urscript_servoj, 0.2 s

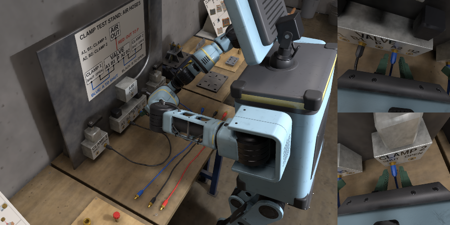R joints 98 33 -122 88 36 -43 -88, 608 -216 70, 64 1 -77, 0 -100 -1, 30. L joints 89 -2 -111 63 44 -57 -90, 607 -39 71, 64 -1 -77, 0 -100 1, 30. Torso joints 499. Base. Camera -71 878 1082, 38 -64 -67, -86 -51 1
servoj([1.7126, 0.5788, -2.1354, 1.5386, 0.6265, -0.7518, -1.5304]) # right
rq_move(186) # right
servoj([1.5613, -0.0387, -1.9444, 1.0962, 0.7596, -0.9970, -1.5668]) # left
rq_move(186) # left
set_torso([0.499])
set_base([0.000, 0.000, 0.0000])

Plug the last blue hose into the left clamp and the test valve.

servoj([1.7137, 0.5807, -2.1350, 1.5439, 0.6246, -0.7550, -1.5285]) # right
servoj([1.5627, -0.0380, -1.9440, 1.1002, 0.7591, -0.9998, -1.5648]) # left
set_base([0.000, 0.000, -0.0001])
